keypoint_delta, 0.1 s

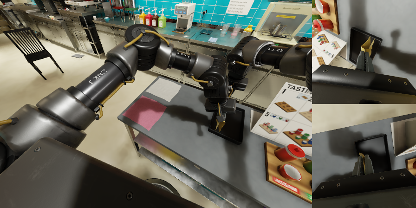R 424 441 463, 29 95 13, 84 -18 -52, 8. L 324 443 303, 50 87 -2, -76 45 47, 2. Base. Head 20 49. Camera 594, 0 75 66, 100 0 0

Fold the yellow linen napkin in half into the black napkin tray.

R527502492511499494503499499 L523504493517491494509493499 B500500500
